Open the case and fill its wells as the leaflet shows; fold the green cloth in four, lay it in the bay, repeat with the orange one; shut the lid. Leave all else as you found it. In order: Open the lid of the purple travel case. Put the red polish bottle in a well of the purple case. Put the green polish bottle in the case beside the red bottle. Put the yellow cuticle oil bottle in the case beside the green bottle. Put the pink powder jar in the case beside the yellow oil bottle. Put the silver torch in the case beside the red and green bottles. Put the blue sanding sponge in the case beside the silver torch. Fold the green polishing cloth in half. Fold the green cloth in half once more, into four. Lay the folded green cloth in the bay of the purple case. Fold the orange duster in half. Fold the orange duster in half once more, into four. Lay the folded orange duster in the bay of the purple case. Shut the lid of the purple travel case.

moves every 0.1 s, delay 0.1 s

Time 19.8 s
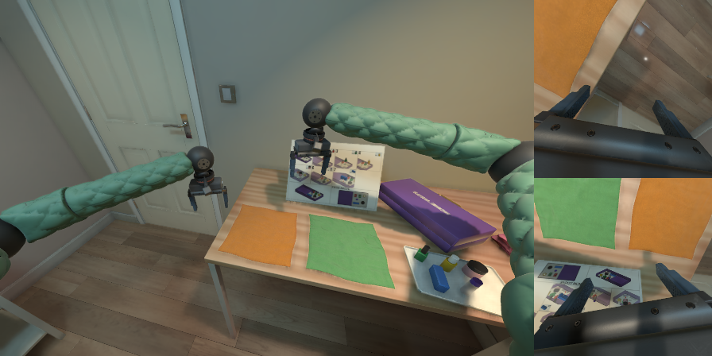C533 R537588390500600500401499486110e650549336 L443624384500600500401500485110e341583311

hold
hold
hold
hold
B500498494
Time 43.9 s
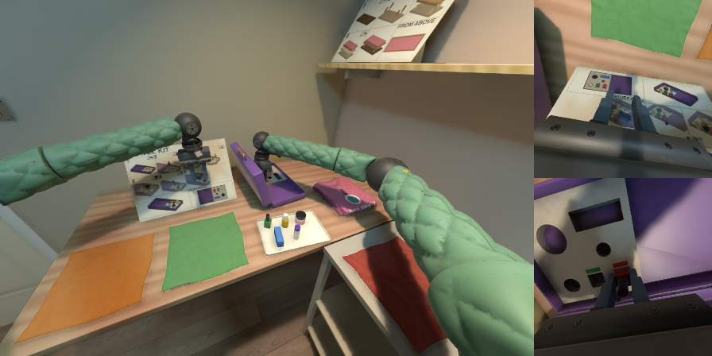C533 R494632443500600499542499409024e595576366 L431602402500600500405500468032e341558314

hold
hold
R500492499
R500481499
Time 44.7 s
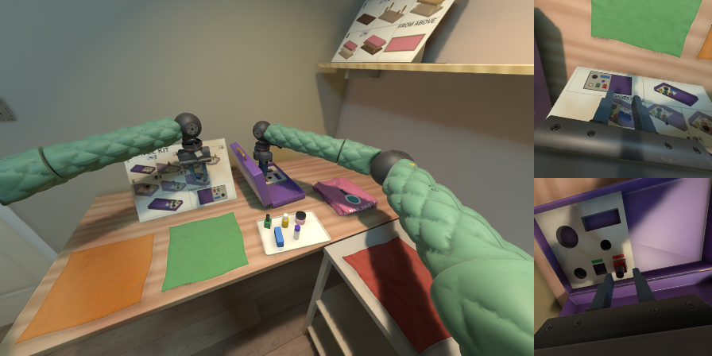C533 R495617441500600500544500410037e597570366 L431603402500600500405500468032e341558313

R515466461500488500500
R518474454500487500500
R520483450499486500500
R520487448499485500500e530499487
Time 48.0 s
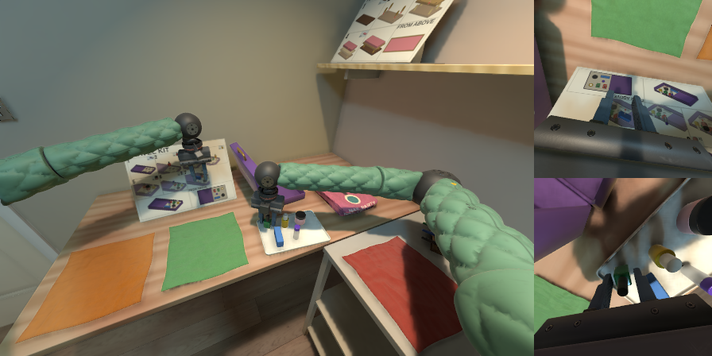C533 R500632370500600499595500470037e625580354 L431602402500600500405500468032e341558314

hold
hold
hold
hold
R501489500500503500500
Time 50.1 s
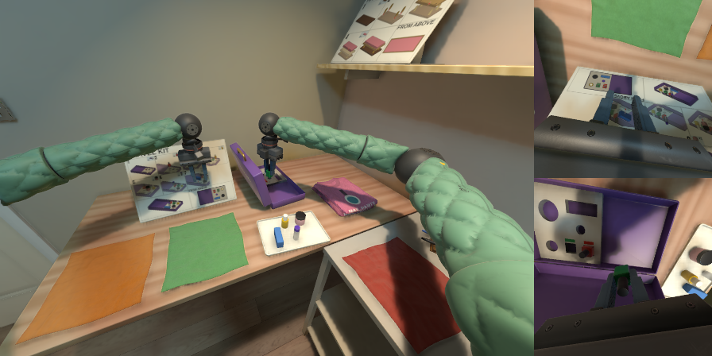C533 R502607421500600498572499430024e610565362 L431603402500600500405500468032e341558314

R479507549501513500500
R481511546501514500500
R482513542501514500500
R487521530501511500500e462510507
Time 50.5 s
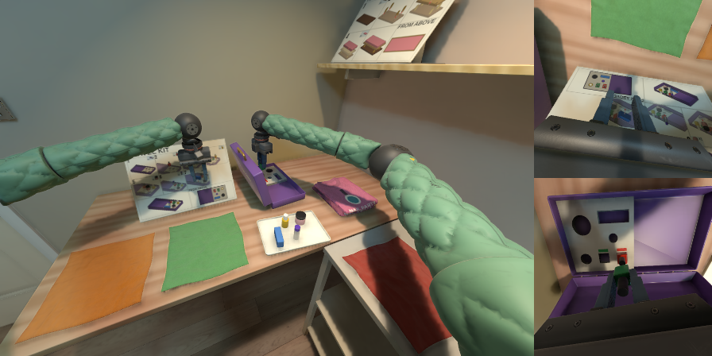C533 R492610445500600499555499417024e593565368 L431603402500600500405500468032e341558314

R493528516502509500500e474512505
R499527506502506500500e485516502
R500521501501503500500
R500514498500501500500 L501498499
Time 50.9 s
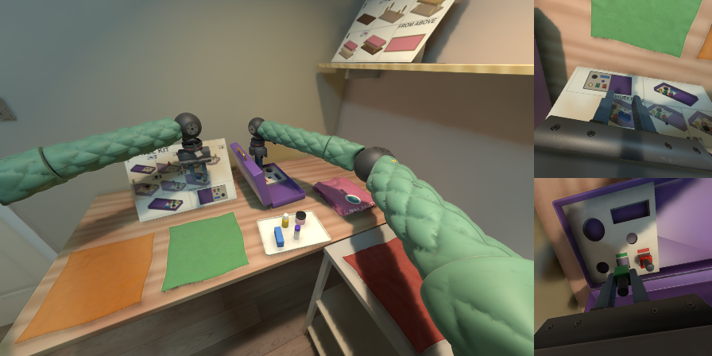C533 R489620454500600500543500410024e584569369 L432602402500600500405500468032e341558313

R500510498500501500500
R500507499
R501505499
R501502499
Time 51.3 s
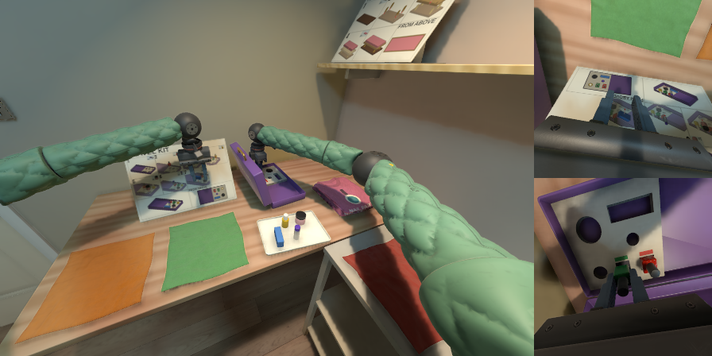C533 R489626454501600500542500409024e584572369 L431602402500600500405500468032e341558314

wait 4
R501499499
hold
hold
hold
R501499499
R502501498
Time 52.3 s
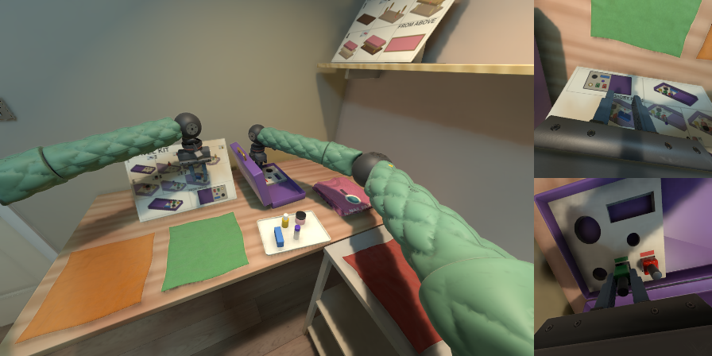C533 R489627454501600500542500409024e584572369 L431602402500600500405500468032e341558314

R503503498
R502504498500500501500
R501504499
R501504499
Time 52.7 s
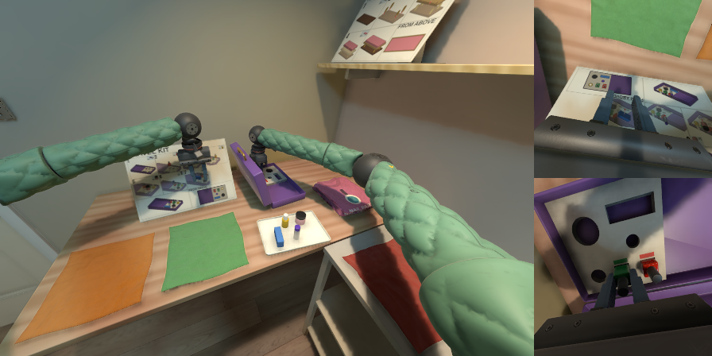C533 R489628454500600500542500409024e585573369 L431602402500600500405500468032e341558314

R501504499
R501505499
R501504499
hold
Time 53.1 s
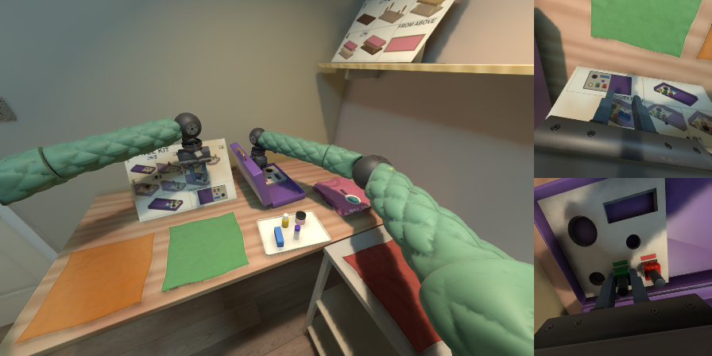C533 R489631454500600500542500409024e585575369 L431602402500600500405500468032e341558314

R501498499500500500500
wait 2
R500498499500500500510
hold
R501499499
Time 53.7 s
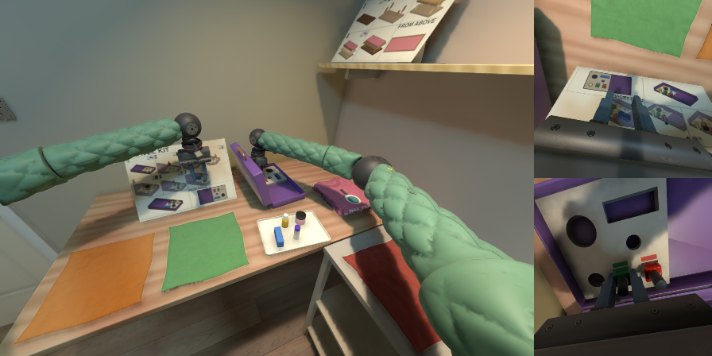C533 R489632454500600500542500409024e584575369 L431602402500600500405500468032e341558314

hold
R501496499
R501486498
R502474496e495490502
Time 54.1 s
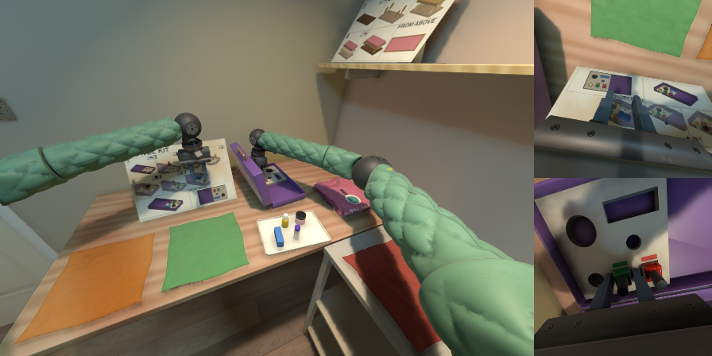C533 R489632454500600500542500409034e584575369 L431602402500600500405500468032e341558314

R504461492e499483502
R506454485500500500511
R510456474
R515465464
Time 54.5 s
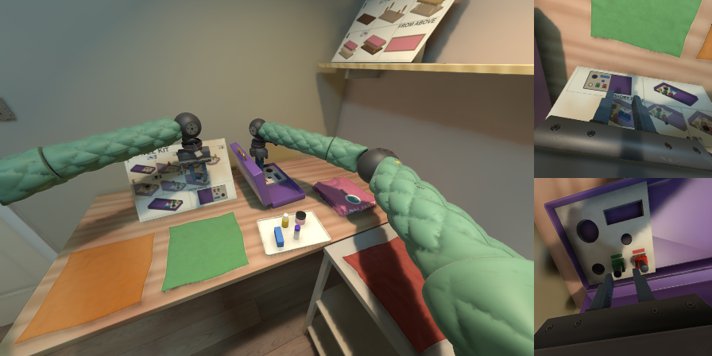C533 R490620451500600500542500409034e588568369 L431602402500600500405500468032e341558313

R518476456
R519486450e533499490
R520494449
R520497447
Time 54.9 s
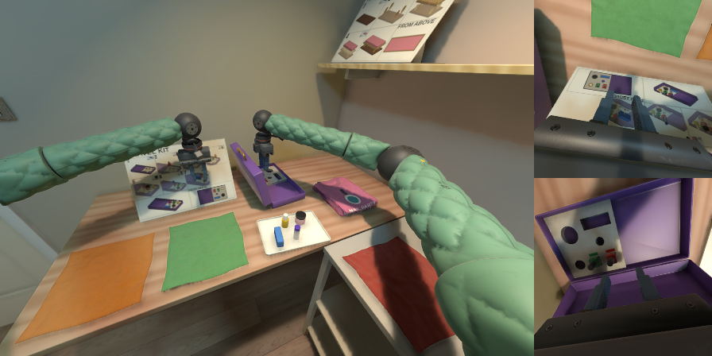C533 R496607436500600501542501409045e603565365 L431602402500600500405500468032e341558314

R520499447
R519499448
R520499447e530503485
R519500448
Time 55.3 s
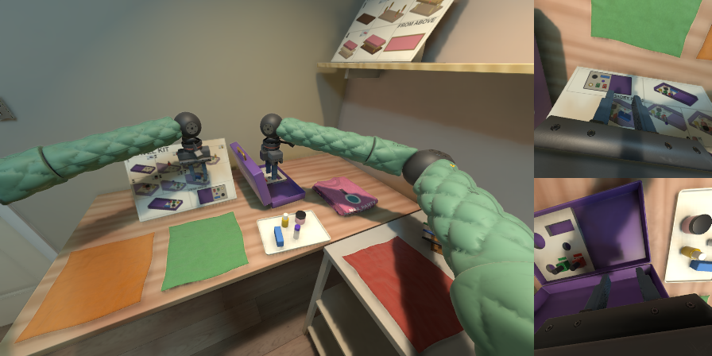C533 R505605411500600501542501409045e619566358 L431602402500600500405500468032e341558314

R518500448
R516503448
R515506447
R513510451e518508487
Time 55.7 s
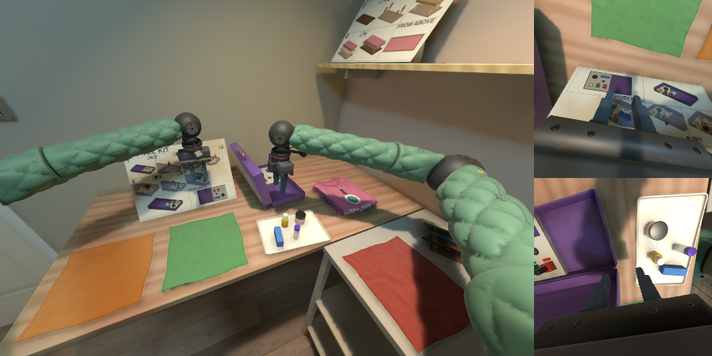C533 R511606392500600501542501409045e631567351 L431602402500600500405500468032e341558314

R509516460e513508490
R505520471
R503519484
R501514493
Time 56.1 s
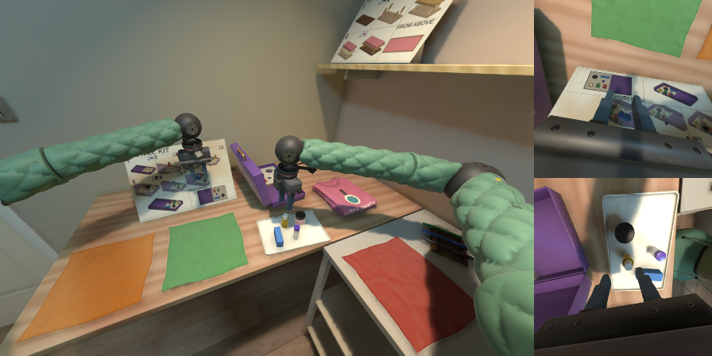C533 R516613373500600501542500409045e638570346 L431602402500600500405500468032e341558314

hold
hold
hold
hold
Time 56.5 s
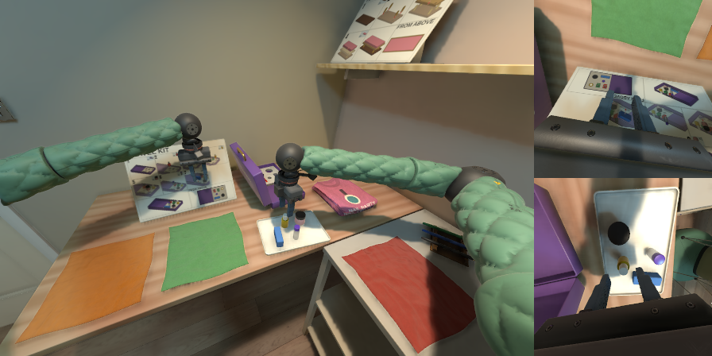C533 R516617371500600500542500409045e639572345 L431602402500600500405500468032e341558314

hold
hold
R499499499
hold
R499499499
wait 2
R500507499
